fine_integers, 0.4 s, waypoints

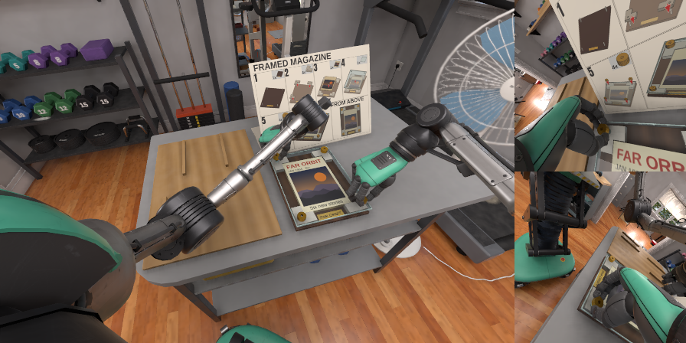R 520 -56 854, 0 -1 -100, -64 77 -1, 14, tips 15 31 124, 23 59 125, 7 62 125, -10 43 56, -22 42 51. L 592 208 854, 1 -1 -100, -32 -95 1, 14, tips 15 -34 124, 23 -62 125, 6 -63 125, -10 -43 56, -22 -42 51. Base. Head 25 40. Camera 129 36 1301, 61 32 -73, 42 -90 -5
51963,-5588,85371,10739,-29517,94,1387,1529,3145,12430,2341,5855,12457,668,6208,12524,-1004,4255,5589,-2176,4187,5101,59202,20798,85414,30900,-5146,182,1387,1529,-3385,12375,2335,-6246,12508,589,-6297,12459,-1007,-4280,5575,-2210,-4203,5099,0,0,0,4396,7034

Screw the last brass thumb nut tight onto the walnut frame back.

51935,-5639,84705,10739,-29508,91,0,1605,4174,12139,2242,5314,12253,634,5536,12244,-958,4137,5708,-2106,4101,5170,59178,20793,84802,30957,-5233,127,0,1621,-4831,11892,2272,-5478,12280,576,-5615,12182,-1035,-4219,5593,-2174,-4207,5111,-1,11,-7,4296,7045
